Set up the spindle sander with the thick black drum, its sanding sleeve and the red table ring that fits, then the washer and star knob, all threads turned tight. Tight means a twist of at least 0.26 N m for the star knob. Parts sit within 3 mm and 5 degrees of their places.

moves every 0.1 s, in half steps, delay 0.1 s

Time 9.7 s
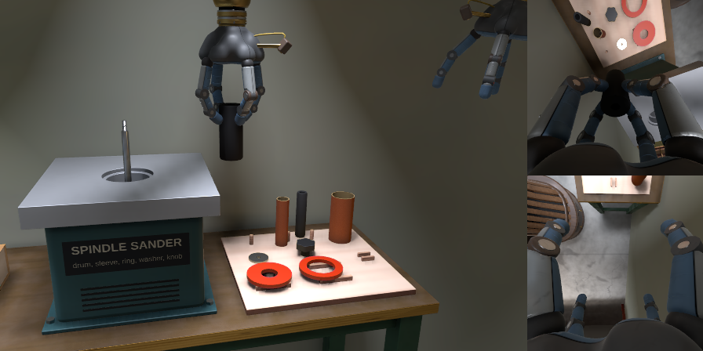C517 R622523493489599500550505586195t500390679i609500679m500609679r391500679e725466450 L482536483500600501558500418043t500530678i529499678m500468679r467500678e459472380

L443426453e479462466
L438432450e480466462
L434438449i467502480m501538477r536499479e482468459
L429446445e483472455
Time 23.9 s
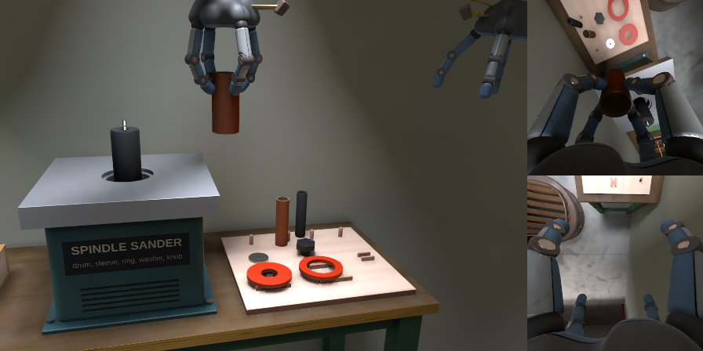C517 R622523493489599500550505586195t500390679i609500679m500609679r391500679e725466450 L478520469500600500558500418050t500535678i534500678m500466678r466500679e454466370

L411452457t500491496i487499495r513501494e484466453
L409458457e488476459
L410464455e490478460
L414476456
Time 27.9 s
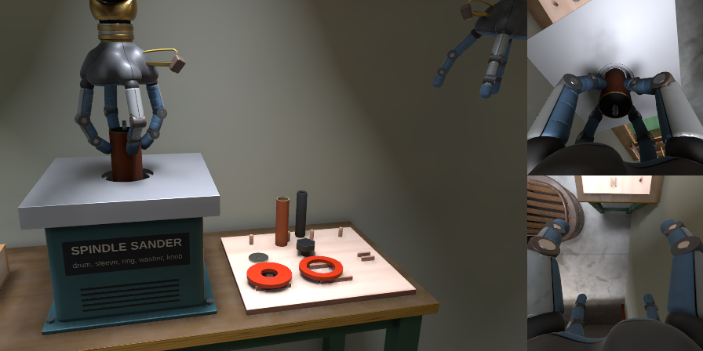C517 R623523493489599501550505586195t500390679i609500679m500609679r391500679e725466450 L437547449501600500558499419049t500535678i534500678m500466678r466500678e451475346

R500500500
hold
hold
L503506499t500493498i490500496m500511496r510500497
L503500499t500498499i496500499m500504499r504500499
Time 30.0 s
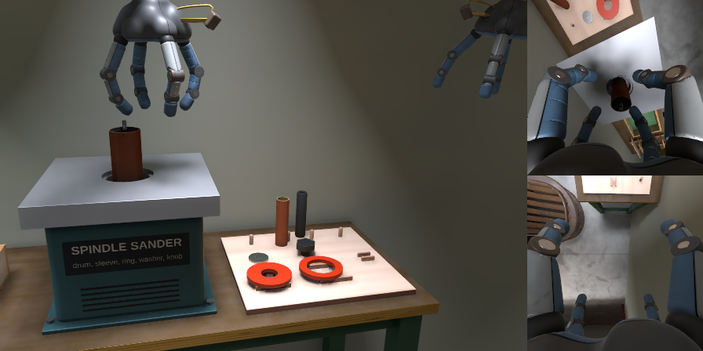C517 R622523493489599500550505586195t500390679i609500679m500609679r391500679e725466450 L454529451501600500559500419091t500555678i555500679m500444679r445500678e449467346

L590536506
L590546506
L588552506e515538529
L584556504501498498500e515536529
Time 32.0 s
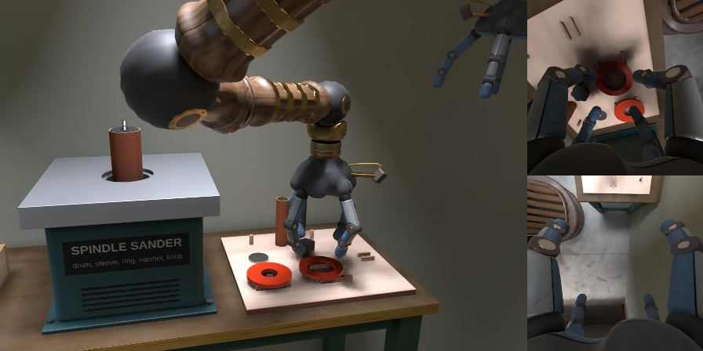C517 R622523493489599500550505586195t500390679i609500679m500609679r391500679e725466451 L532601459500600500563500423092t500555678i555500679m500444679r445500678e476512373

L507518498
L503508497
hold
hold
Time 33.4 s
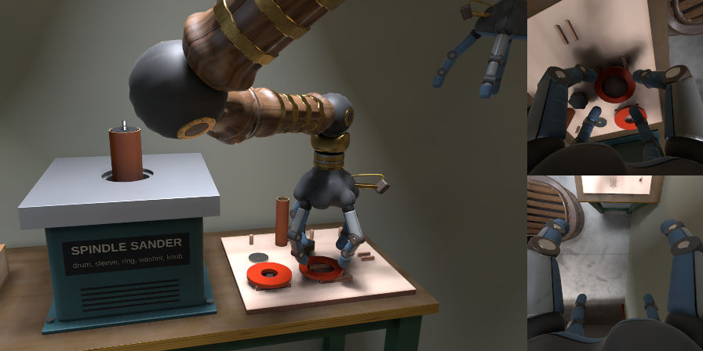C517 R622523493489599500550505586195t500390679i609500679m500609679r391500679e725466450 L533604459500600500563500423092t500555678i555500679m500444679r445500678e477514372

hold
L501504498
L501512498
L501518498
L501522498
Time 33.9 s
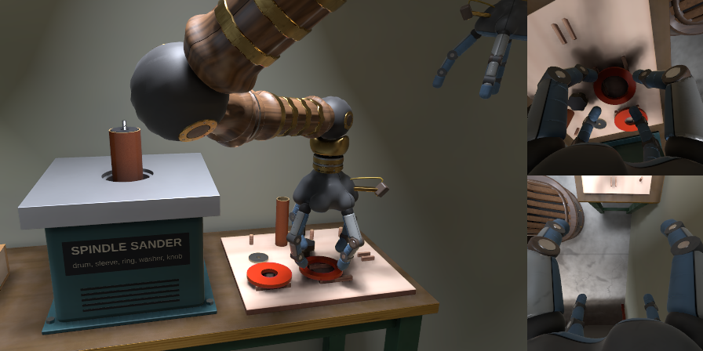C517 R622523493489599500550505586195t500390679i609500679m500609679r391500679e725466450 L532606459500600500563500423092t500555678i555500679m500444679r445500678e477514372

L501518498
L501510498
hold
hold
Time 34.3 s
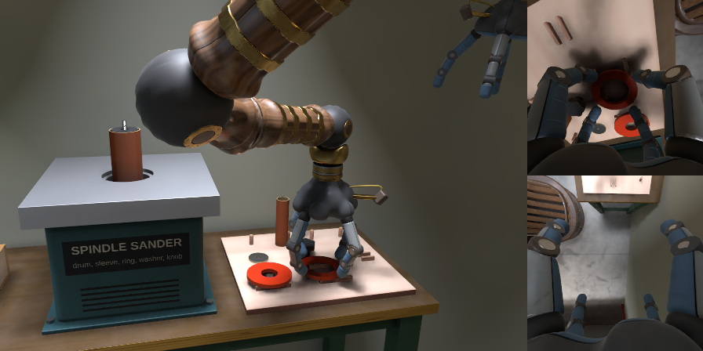C517 R622523493489599500550505586195t500390679i609500679m500609679r391500679e725466450 L533610459500600500563500423092t500555678i555500679m500444679r445500678e479516372

L503498499t500498500i497500500m500502500r502500500
Lt500496500i495500500m500505500r504500500
hold
Lt500496500i495500500m500505500r504500500
L501498498t500497500i495500500m500505500r504500500
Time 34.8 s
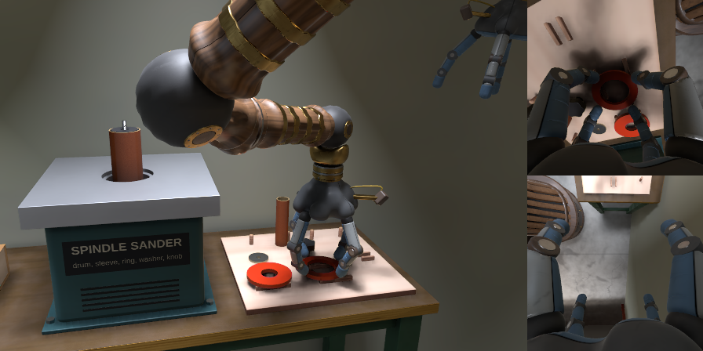C517 R622523493489599500550505586195t500390679i609500679m500609679r391500679e725466450 L533610459500600500563500423084t500552678i551500679m500449679r448500678e479516372

Lt500497500i495500500r504500500
Lt500497500i495500500m500505500r504500500
Lt500497500i495500500m500505500r504500500
Lt500497501i500499500r499500500
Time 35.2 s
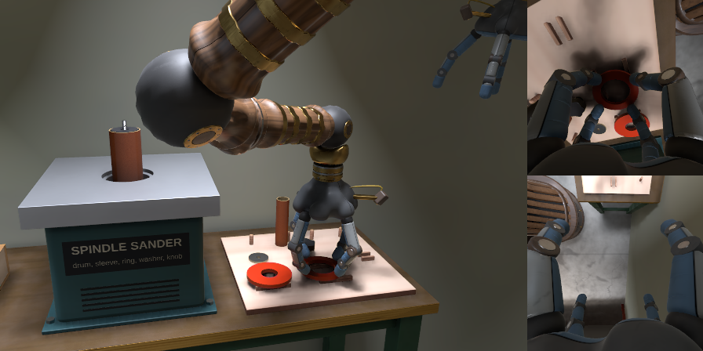C517 R622523493489599500550505586195t500390679i609500679m500609679r391500679e725466450 L533610459500600500563500423075t500548678i546500679m500453679r452500679e479516372

Lt500497501i501500500m500499500
Lt500496501i501500500
Lt500495500
Lt500494500
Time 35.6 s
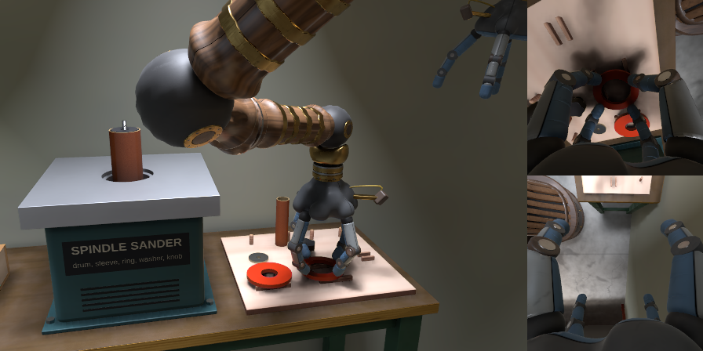C517 R622523493489599500550505586195t500390679i609500679m500609679r391500679e725466450 L533610459500600500563500423071t500544679i546500679m500453679r451500679e479516372

Lt500498499i498500499m501503499r501500500
Lt500496498i493500498m501508498r506500499
Lt500494497i489500497m500513496r511500497
Lt500492497i487500496m500515496r512500497
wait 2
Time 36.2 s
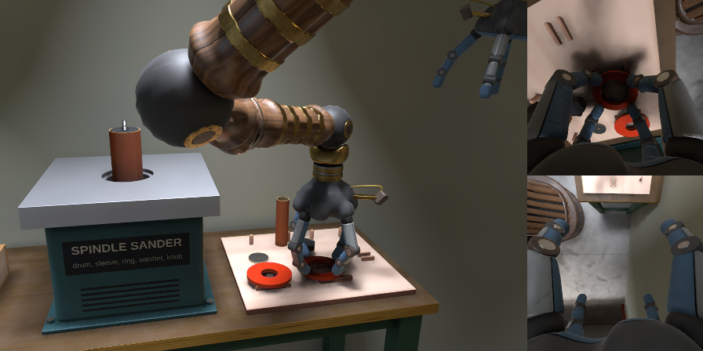C517 R622523493489599500550505586195t500390679i609500679m500609679r391500679e725466450 L533610459500600500563500423070t500542679i545500679m499452679r452501679e479516372

L501496498
L501492498
L498480499e495490509
L496468499e489484506
L491450496e484478502
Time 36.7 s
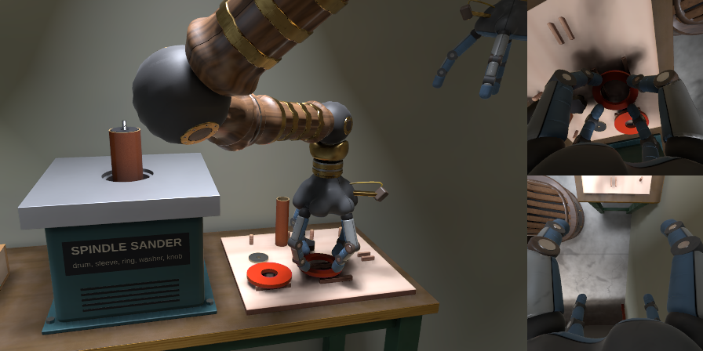C517 R622523493489599500550505586195t500390679i609500679m500609679r391500679e725466451 L532607459500600500563500423070t500542679i545500679m499452679r452501679e478515372

L482436495e479474498
L470422495e474466496
L459414495e468460494
L451412494e465456491
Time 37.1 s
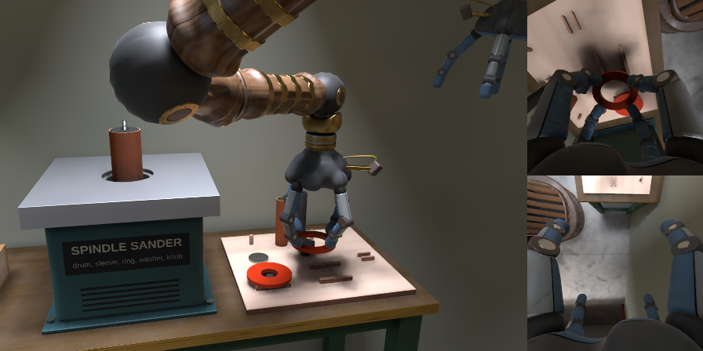C517 R622523493489599500550505586195t500390679i609500679m500609679r391500679e725466450 L527592458500600501563501423070t500542679i545500679m499452679r452501679e473509370

L445412494e466456487
L438412493498500499500e468454483
L435416492e469454482
L431420491e469452482
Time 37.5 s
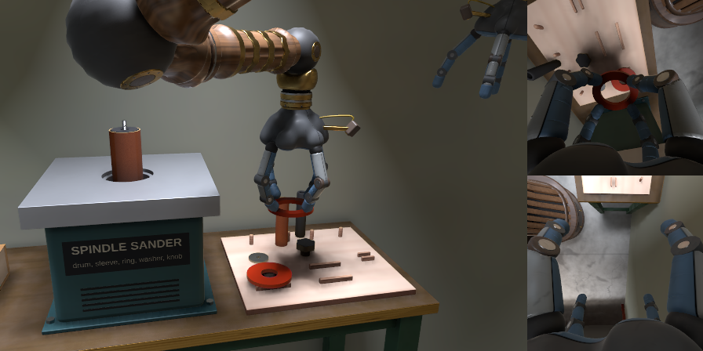C517 R622523493489599500550505586195t500390679i609500679m500609679r391500679e725466450 L514573457500600500563500423070t500542679i545500679m499452679r452501679e464499365

L428422492e470450482
L426422491e474452479
L426424491e476454480
L422428491e477454481
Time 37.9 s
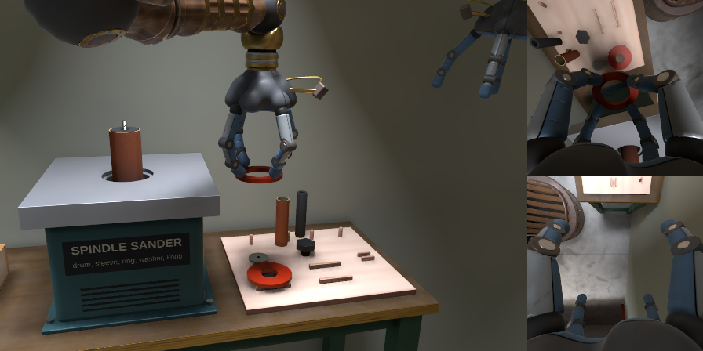C517 R622523493489599500550505586195t500390679i609500679m500609679r391500679e725466450 L497556455500600500563500423070t500542679i545500679m499452679r452501679e458488359

L422430491e479452481
L418432490e482456480
L418434490e485458484
L414438490e487460484
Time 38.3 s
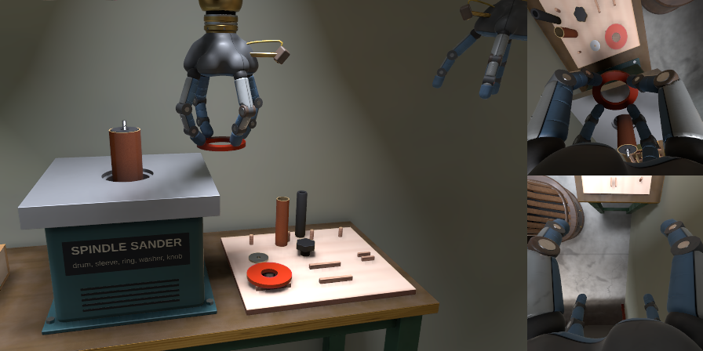C517 R622523493489599500550505586195t500390679i609500679m500609679r391500679e725466450 L478541453501600500563500423070t500542679i545500679m499452679r452501679e453478353

L414442490e488460487
L410448489e490462488
L410454489e492466493
L412466490e494474493
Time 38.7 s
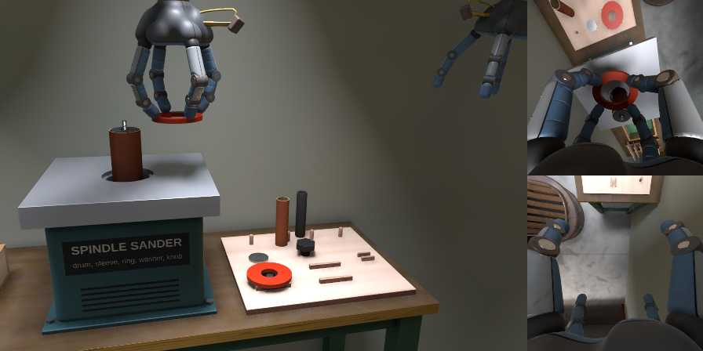C517 R622523493489599500550505586195t500390679i609500679m500609679r391500679e725466450 L458529451501600500563499423070t500542679i545500679m499452679r452501679e450469348

L418482490e496482499
L430500492e499494502
L446514494e501502503
L468522494e502510505
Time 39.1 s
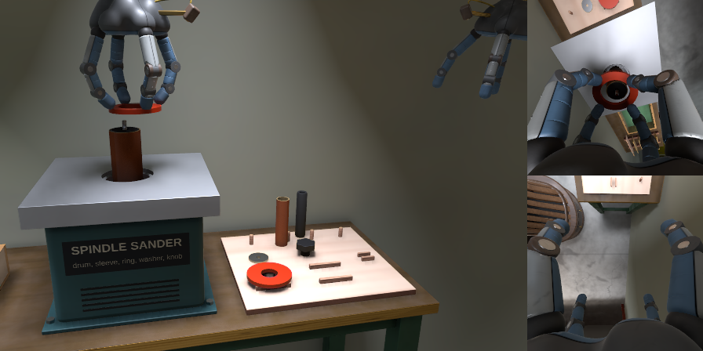C517 R622523493489599500550505586195t500390679i609500679m500609679r391500679e725466450 L441527450501600500563499423070t500542679i545500679m499452679r452501679e449465346

L484520496e502510505
L494514498e502508505
L501506498e502504507
L503502497
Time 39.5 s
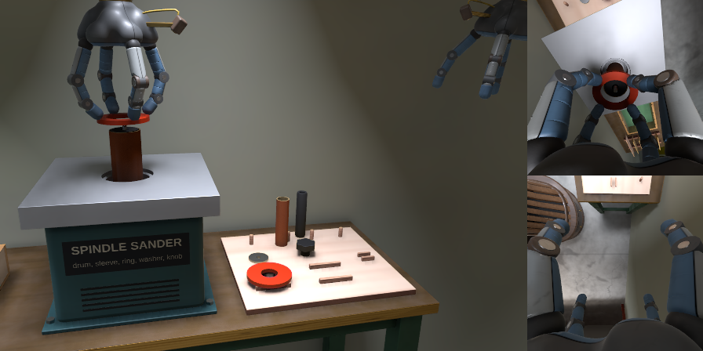C517 R622523493489599500550505586195t500390679i609500679m500609679r391500679e725466450 L437531449501600500563499423070t500542679i545500679m499452679r452501679e449467345

hold
hold
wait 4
L504496500
hold
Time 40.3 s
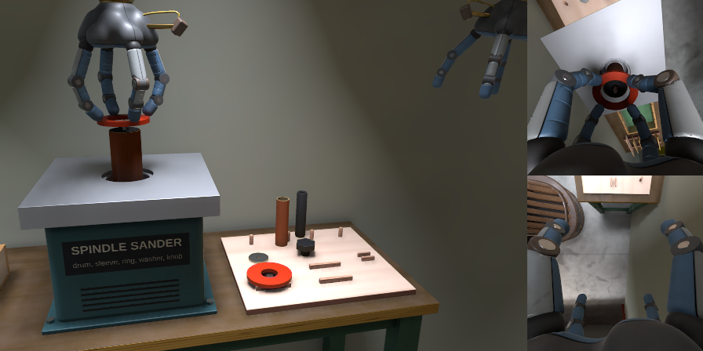C517 R622523493489599500550505586195t500390679i609500679m500609679r391500679e725466450 L437531449500600500563500423070t500542679i545500679m499452679r452501679e449467345

hold
hold
L501506496
L502516494
L503524497
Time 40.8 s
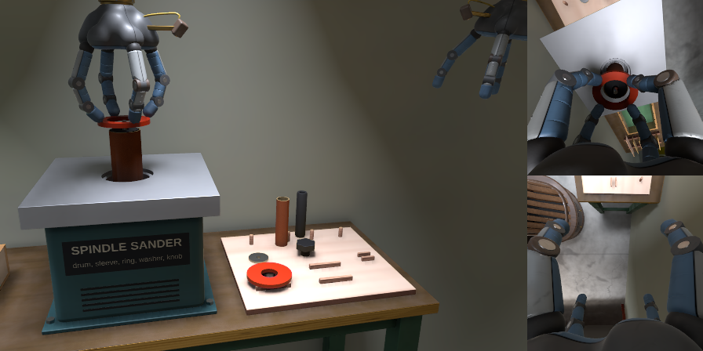C517 R622523493489599500550505586195t500390679i609500679m500609679r391500679e725466450 L437533449500600500563500423070t500542679i545500679m499452679r452501679e449467345

L503528497
L503538497
L503548499e507524505
L503558499e508526507
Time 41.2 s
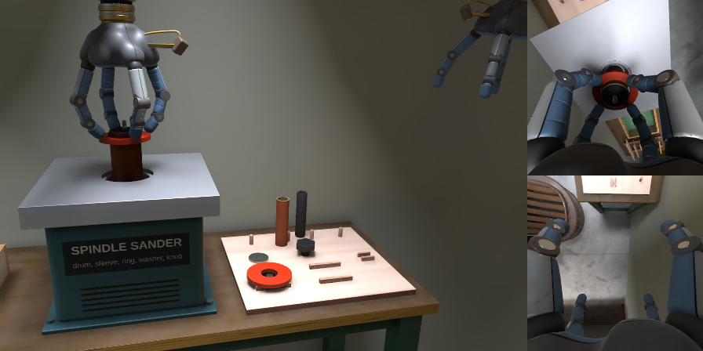C517 R622523493489599500550505586195t500390679i609500679m500609679r391500679e725466450 L437541449500600500563499423070t500542679i545500679m499452679r452501679e450472345

L503562497e510530508
L503552497e508526507
L503536497
L503522499502500501500
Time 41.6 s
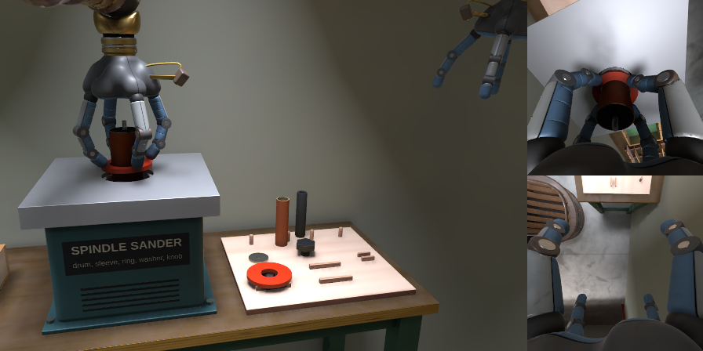C517 R622523493489599500550505586195t500390679i609500679m500609679r391500679e725466450 L437555449501600500563499423070t500542679i545500679m499452679r452501679e452479345

L503514499
L503510497
L503508497
hold
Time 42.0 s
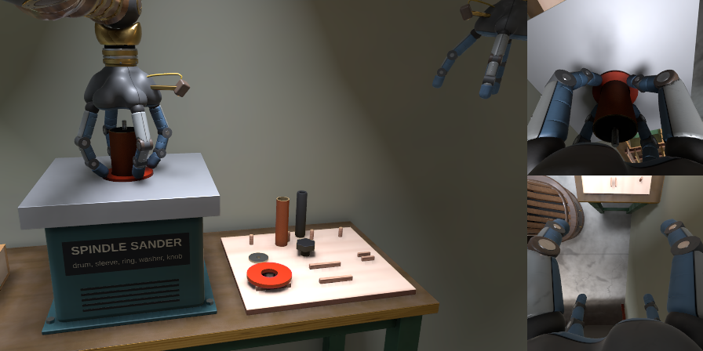C517 R622523493489599500550505586195t500390679i609500679m500609679r391500679e725466450 L437557449500600500563500423070t500542679i545500679m499452679r452501679e452480345

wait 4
Lt500493497i490500497m501512496r510499497
Lt500501499i497500499m501505498r504499499
L503496499t500509500i505500500m501497499r497499500
Lt500511500i508500500m501494499r495499500
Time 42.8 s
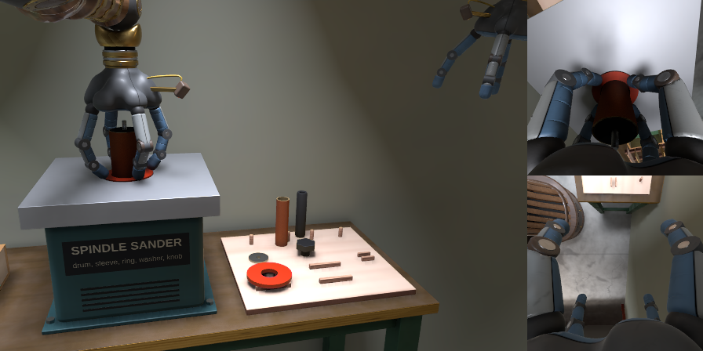C517 R622523493489599500550505586195t500390679i609500679m500609679r391500679e725466450 L437558449500600500563500423071t500543678i546501679m499453679r452501679e453481345

Lt500510500i509499500m500492500r494499500
Lt500504500i505500500m500495500r496500500
L501494496
L501488496
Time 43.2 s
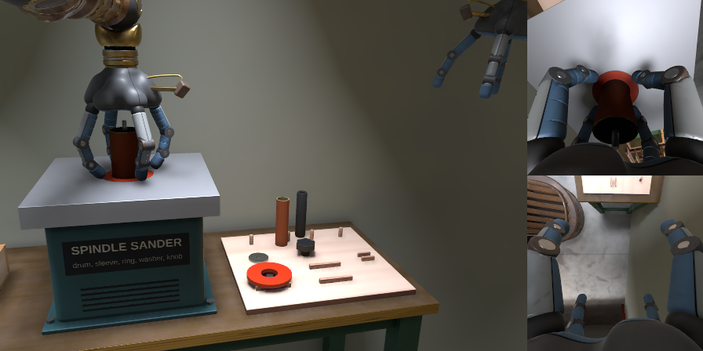C517 R622523493489599500550505586195t500390679i609500679m500609679r391500679e725466450 L437558449500600500563500423088t500554679i554500679m500446678r446500679e453481345

L503476499
L503464499
L503444497e492470510
L505428498e490462509
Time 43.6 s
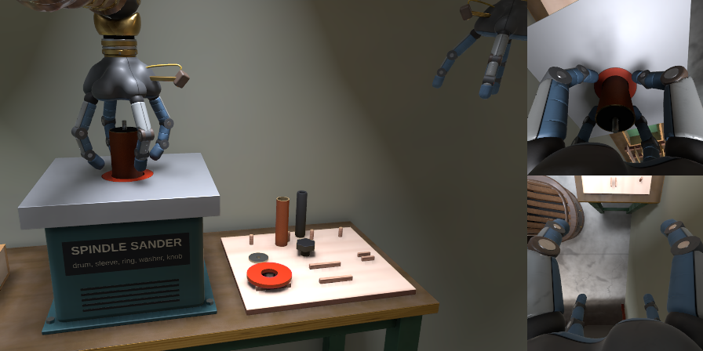C517 R622523493489599500550505586195t500390679i609500679m500609679r391500679e725466450 L437552449500600500563500423088t500553679i554500679m500446678r446500679e452479345

L510416502e491460514
L519414505e492460516
L536420512e494464521
L553434518t500498500i498500500m500502500r503500500e497470531
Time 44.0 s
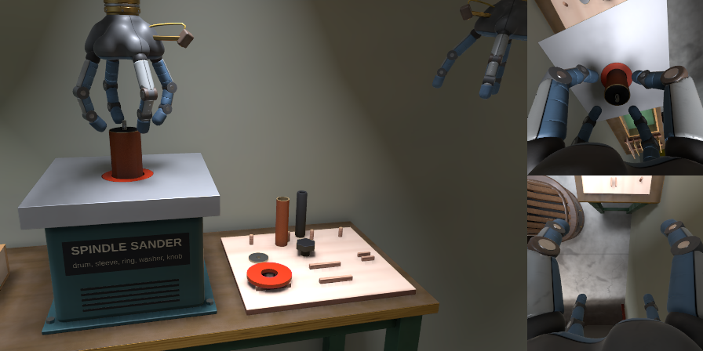C517 R622523493489599500550505586195t500390679i609500679m500609679r391500679e725466450 L440534450500600500564500423088t500553679i554500679m500446678r446500679e450470345

L572452525498502499500t500492500i492500500m500508500r508500500
L583470530t500489500i489500500m500511500r512500500
L592492533501502498500t500489500i489500500m500511500r512500500
L593510536501502498500t500488500i488500500m500511500r512500500e512512554
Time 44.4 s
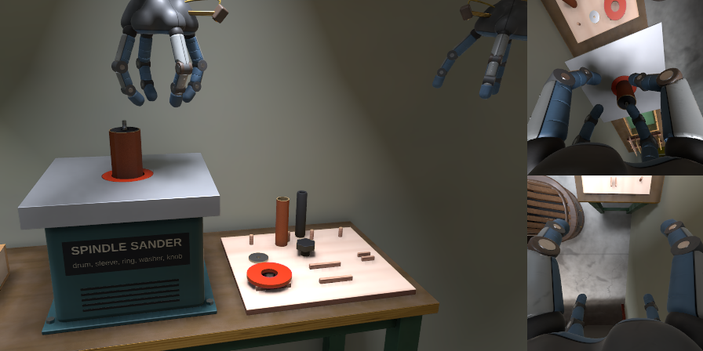C517 R622523493489599500550505586195t500390679i609500679m500609679r391500679e725466450 L456525457500600500563500422071t500545679i546500679m500454679r455500679e449466351

L590528532500502500500t500490500i488500500m500511500r511500500e513516550
L587542531500502500500t500495500i495500500m500509500r505500500e517526551
L580556526t500497500i495500500m500505500r505500500e520536548
L572566525501502498500i498500499m500501499r503500499e522542543
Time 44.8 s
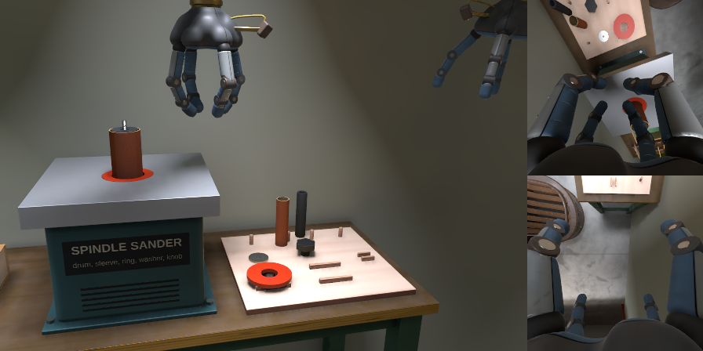C517 R622523493489599500550505586195t500390679i609500679m500609679r391500679e725466450 L475533465500600500562500421049t500534679i535500679m500465679r465500679e452470361

L564576522t500494498i491500497m500507497r509500497e524546539
L557582518502502501500t500499499i497500499m500502499r503500499e525548535
L550586515502502501500t500495498i493500497m500508498r508500497e526548532
L544590515t500502501i503500501m500497501r498500501e528548528
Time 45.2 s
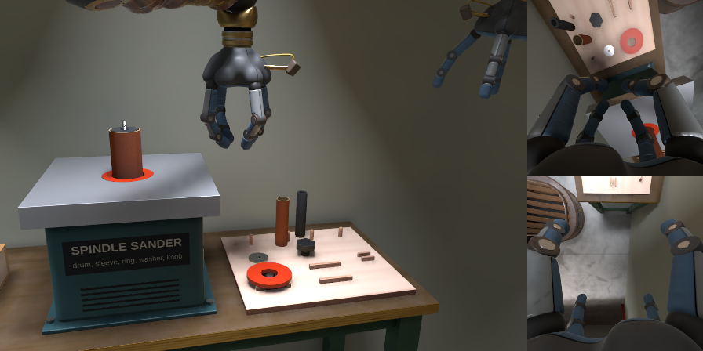C517 R622523493489599500550505586195t500390679i609500679m500609679r391500679e725466450 L488551470500600500560500420042t500531677i529500677m500470677r471500677e457479369

L536594512500502500500i503500502m500497502r496500502e529550524
L531596508e529550520
L524598505502502501500e528550515
L521598506e529548513
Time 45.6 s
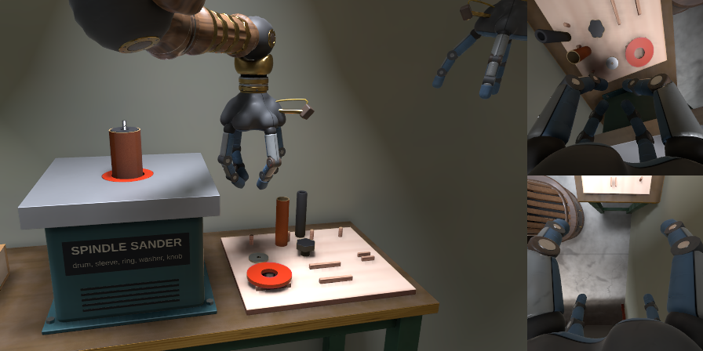C517 R622523493489599500550505586195t500390679i609500679m500609679r391500679e725466450 L496573473500600499559499420045t500532678i532500679m500467679r469500679e463490374

L518598505e531546514
L512594502502502501500e531544514
L508586501e528538511
L507574498e526532510
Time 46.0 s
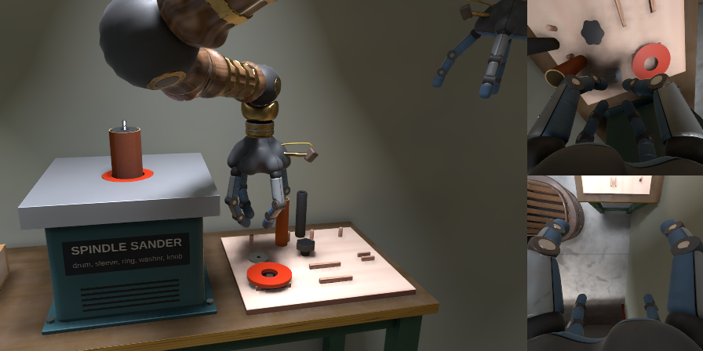C517 R622523493489599500550505586195t500390679i609500679m500609679r391500679e725466450 L499595474500600499558499419045t500532678i532500679m500467679r468500679e469500376

L505556498
L503538499
L503520499
L501508498
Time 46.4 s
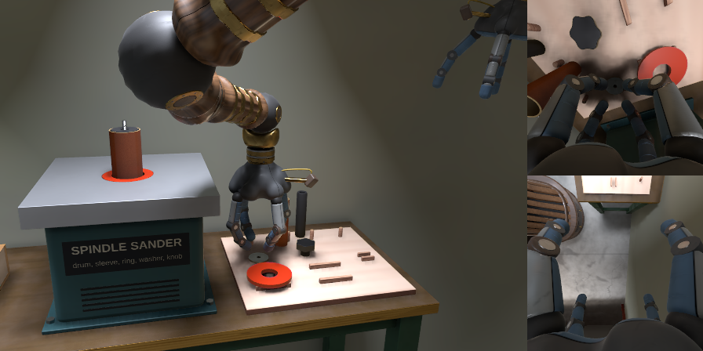C517 R622523493489599500550505586195t500390679i609500679m500609679r391500679e725466450 L499607474501600500558499419045t500532678i532500679m500467679r468500679e473506377

hold
L503498499500502500500
hold
hold
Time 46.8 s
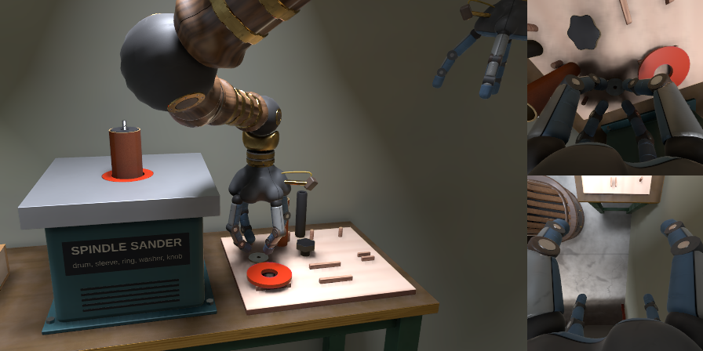C517 R622523493489599500550505586195t500390679i609500679m500609679r391500679e725466450 L499608474500600500558499418045t500532678i532500679m500467679r468500679e474506377

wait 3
L501504496
L501512496
L501518498
L503520499
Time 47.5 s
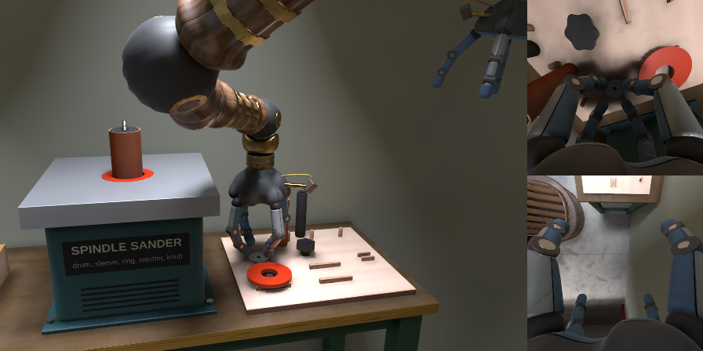C517 R622523493489599500550505586195t500390679i609500679m500609679r391500679e725466450 L499610474500600500558499418045t500532678i532500679m500467679r468500679e474507377

L503516499
L501510496
L501504496
hold
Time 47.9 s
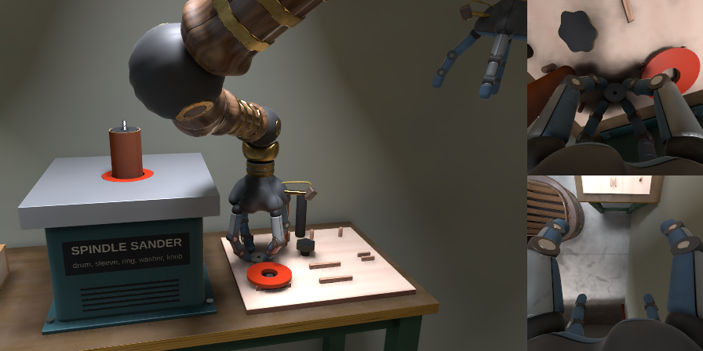C517 R622523493489599500550505586195t500390679i609500679m500609679r391500679e725466450 L499613474500600500558499418045t500532678i532500679m500467679r468500679e476509378

hold
Lt500496500i495500500m500505500r505500500
hold
Lt500496501i495500500m500505500r506500500
Lt500496501i495500500m500505500r506500500
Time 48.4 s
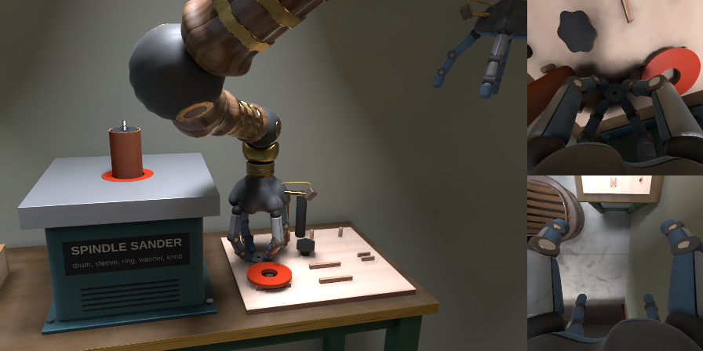C517 R622523493489599500550505586195t500390679i609500679m500609679r391500679e725466450 L499613474500600500558499418038t500529678i528500679m500471679r472500679e476509377

Lt500496500i495500500m500505500r506500500
Lt500494500i495500500m500505500r506500500
Lt500494500i494500500m500506500r507500500
Lt500495500i499499499m500501499r502500499
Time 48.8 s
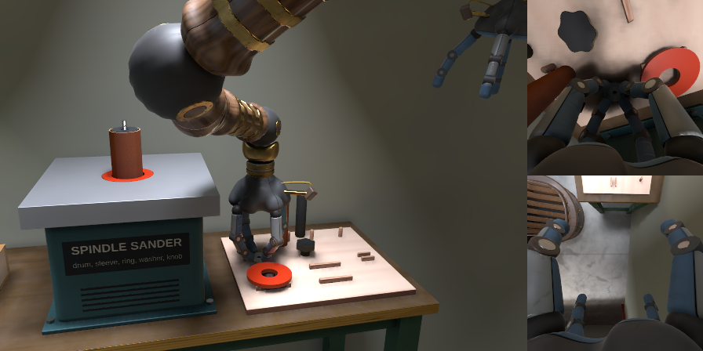C517 R622523493489599500550505586195t500390679i609500679m500609679r391500679e725466450 L499613474500600500558500418029t500523679i525501680m500475680r477500680e476509377

Lt500494500m500500499
Lt500498499i494499497m500505498r506500497
Lt500495497i489500496m500510496r511500496
Lt500493495i485500494m500515494r515500494
Lt500491495i483500492m500516492r517500492
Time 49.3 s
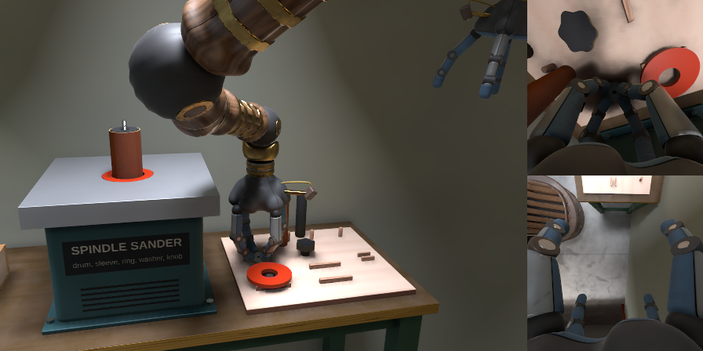C517 R622523493489599500550505586195t500390679i609500679m500609679r391500679e725466450 L499613474500600500558500418026t500520679i525500680m500475680r477500680e476509377

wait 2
L501498498
L501494498
L501482498e495490507
L503466499e490484505
L501448498e486478503
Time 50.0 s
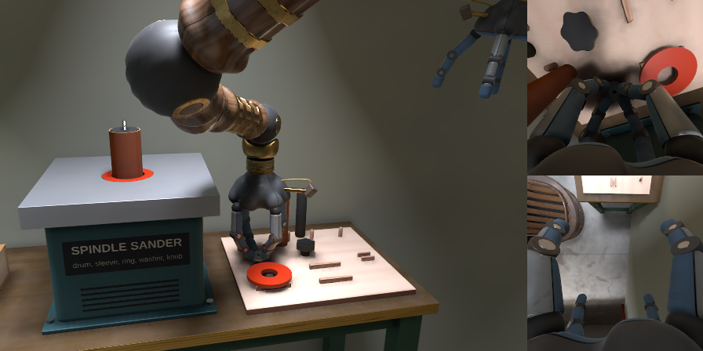C517 R622523493489599500550505586195t500390679i609500679m500609679r391500679e725466450 L499611474500600500558500418026t500520679i525500680m500475680r477500680e475508377

L499434497e483474500
L497418497e478468500
L495406496e477462500
L491400495e475456499
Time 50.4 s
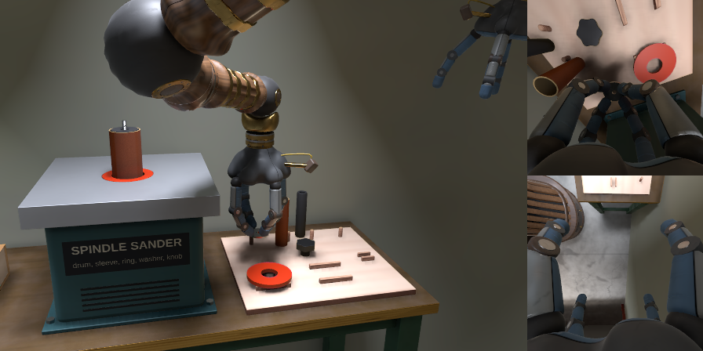C517 R622523493489599500550505586195t500390679i609500679m500609679r391500679e725466450 L499595474500600500558500418026t500520679i525500680m500475680r477500680e470502376

L488398493e475454499
L482396491e475454499
L478396490e474452494
L473398487e476452495
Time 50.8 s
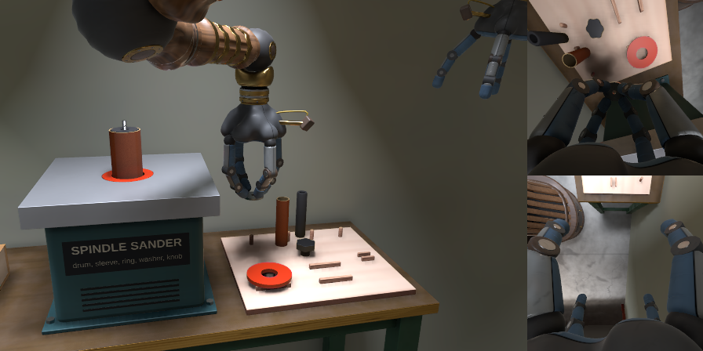C517 R622523493489599500550505586195t500390679i609500679m500609679r391500679e725466450 L494570472500600500558500418026t500520679i525500680m500475680r477500680e462490372

L467402485e478452491
L461406483e477452487
L454410480e479454483
L445414477e478454479
